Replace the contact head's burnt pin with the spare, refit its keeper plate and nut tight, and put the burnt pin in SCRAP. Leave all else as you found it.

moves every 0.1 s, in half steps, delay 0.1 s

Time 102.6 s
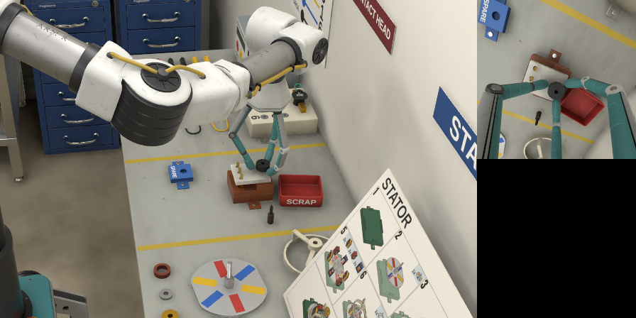C537 R519737560500600500598500519030t500479699i519511700m481511699e472652485

R498498499500448500500t500505500i495498500m504498500
Rt500505500i499500500m504498500
Rt500505498i494495497m506497498
Rt500513495i483489493m516491494
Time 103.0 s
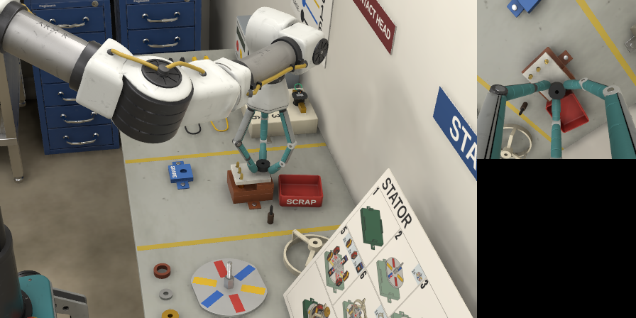C537 R519737560500600500587500550025t500482700i517510700m483509700e473651485

Rt500519492i476485489m524487489
R498496501500526500500i477486490m523488490
R498496501500572500500t500518494
R498496501500614500500
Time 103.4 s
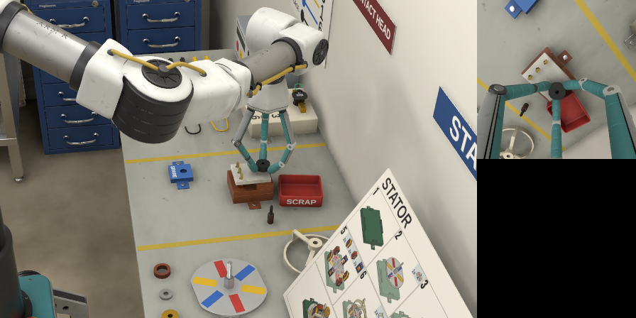C537 R519738560500600500590500543022t500483698i516509699m485509699e473651485

R498496501500636500500i476487490e492520500
R498496501500644500500
R498496501500646500500
R499496502498646499500
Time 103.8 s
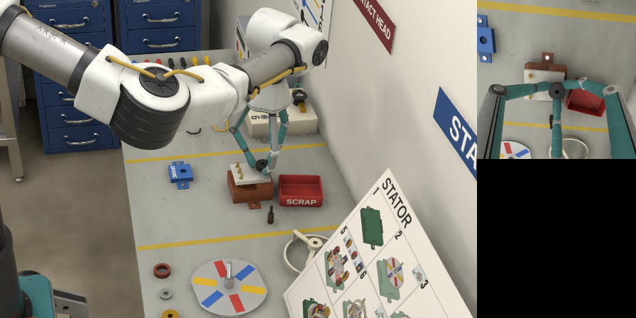C537 R519738560499600500597501476022t500483699i516508699m485510699e472654485

R498496501498646499500i475488490m521486491
R498496501500648500500
R498496501501648498500
R498496499500648500500
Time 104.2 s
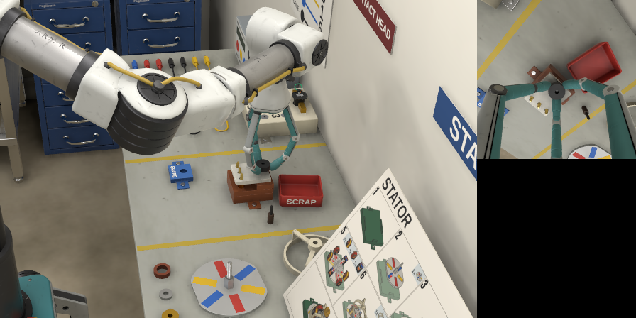C537 R519738560500600500535500406022t500483699i516509699m485509699e471657486

R498496499500646500500e490524506
R498496499500646500500
R498496499500646500500t500515495i480489492m519489492
R498496499500648500500
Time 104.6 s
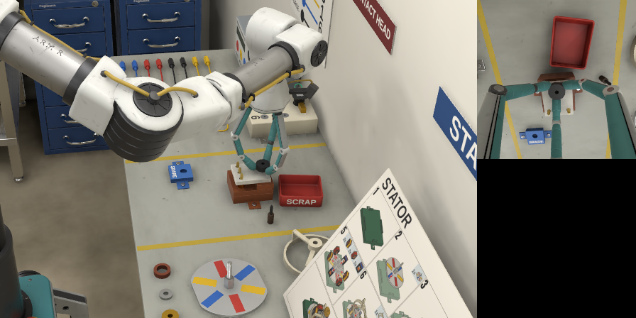C537 R519738560500600500460500408022t500483699i515509699m485509699e469660486

R498496501498648499500t500514495i481490493m518489493
R498496501498646499500t500517494i478488491m521487491
R496496501500646500500t500514496i481490493m518489493
R496496501500646500500e485530509
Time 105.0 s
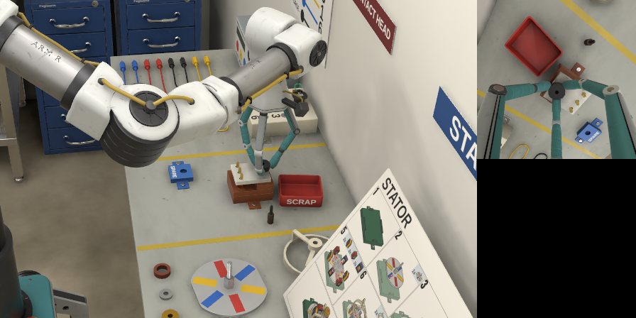C537 R519738560500600500402500482022t500483699i516509699m485509699e468664487

R496496499500648500500
R498496501500648500500
R498496501500646500500t500516495i480489492m519488492
R498496501500646500500t500514495i481489493m518489493
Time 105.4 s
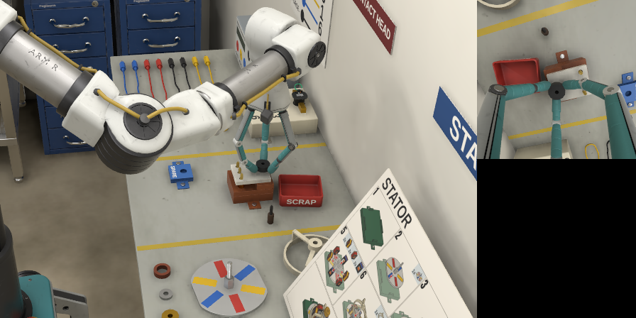C537 R519738560500600500423500564022t500483699i516509699m485509699e465669489

R496496501500646500500
R498496501500648500500t500507498i490495497m509494497
R498496501500648500500t500500501i499500500m500499500e480534520
R498496501500620500500t500499500i501501500m499500500
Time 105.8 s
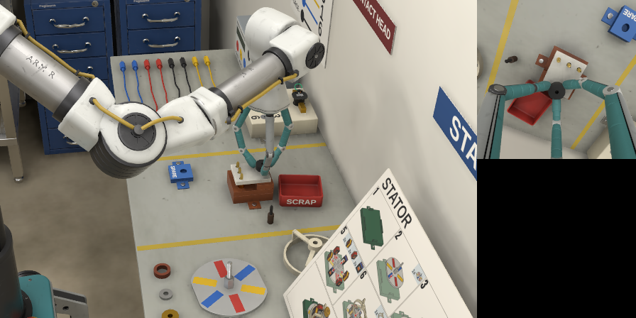C537 R519738560500600500499500600023t500482699i516509699m484509699e463674491

R496496501500574500500t500499500m498501500
R498498501t500498499i501501499
Rt500498500i502501500m498501500
Rt500495500i504503500m496502500
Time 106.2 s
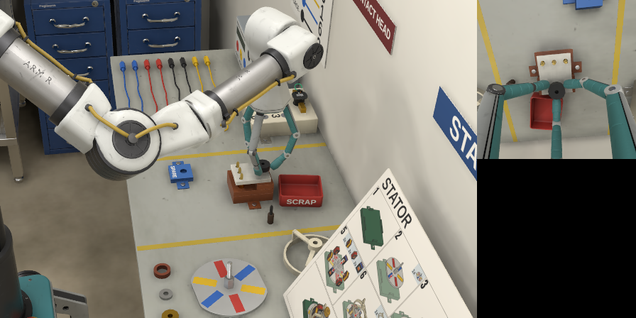C537 R519738560500600500541500591028t500480699i518510699m482511699e460677493

hold
hold
R498496501500470500500
R498496501500424500500
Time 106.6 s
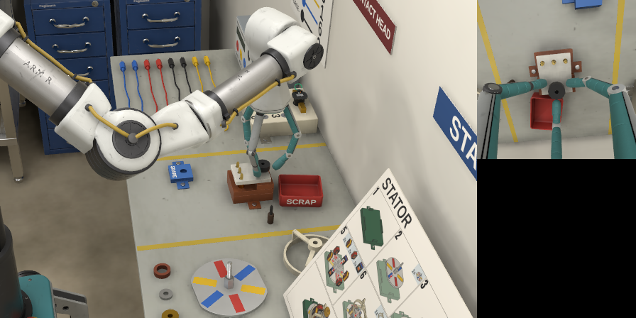C537 R519738560500600500540500592037t500475699i522513699m479512699e460677493

R498496501500382500500
R498498499498362499500
R498498501500356500500
R498498501500354500500
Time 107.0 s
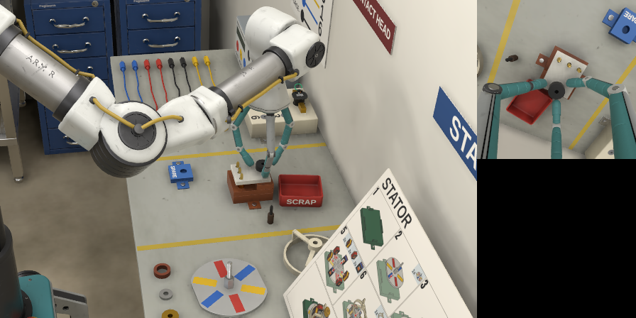C537 R519737560500600500486500599037t500475699i522513699m478513699e463673491

R498498501500354500500
R498498501501354498500
R496498499500354500500
R498496499500352500500e509480490
